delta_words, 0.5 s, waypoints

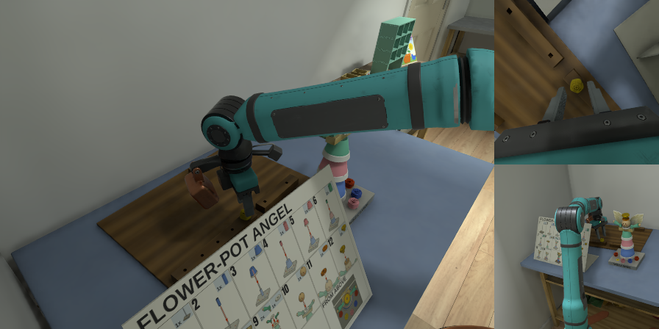R -1 509 551, 15 99 5, 37 0 -93, 39. Base. Camera 586, 0 58 81, 100 -1 0

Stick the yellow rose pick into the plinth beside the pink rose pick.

R left 2 down 25 B500500500
